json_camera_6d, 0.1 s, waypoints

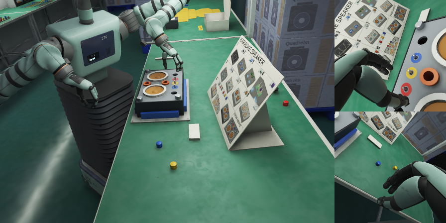R -267 -27 878, 10 84 54, 95 8 -29, 17, tips 13 24 105, 18 54 106, 3 54 106. L 21 -199 1167, 10 84 53, -79 -26 55, 56, tips 13 -5 104, 18 -74 105, 3 -74 105. Base. Camera 612, -9 -83 -54
{"right": {"position": [-0.267, -0.027, 0.878], "rotation": [0.281, -0.544, 0.790, 0.955, 0.076, -0.288], "gripper": 0.017, "thumb": [0.013, 0.024, 0.105], "index": [0.018, 0.054, 0.106], "middle": [0.003, 0.054, 0.106]}, "left": {"position": [0.021, -0.199, 1.167], "rotation": [-0.600, 0.477, -0.642, -0.794, -0.258, 0.551], "gripper": 0.056, "thumb": [0.013, -0.005, 0.104], "index": [0.018, -0.074, 0.105], "middle": [0.003, -0.074, 0.105]}, "base": [0.000, 0.000, 0.000]}

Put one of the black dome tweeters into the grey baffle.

{"right": {"position": [-0.266, -0.028, 0.878], "rotation": [0.282, -0.543, 0.791, 0.955, 0.077, -0.287], "gripper": 0.018, "thumb": [0.013, 0.024, 0.105], "index": [0.018, 0.054, 0.106], "middle": [0.003, 0.054, 0.106]}, "left": {"position": [0.095, -0.231, 1.184], "rotation": [-0.670, 0.453, -0.588, -0.735, -0.301, 0.607], "gripper": 0.062, "thumb": [0.013, -0.002, 0.104], "index": [0.018, -0.077, 0.105], "middle": [0.003, -0.077, 0.105]}, "base": [0.000, 0.000, -0.001]}
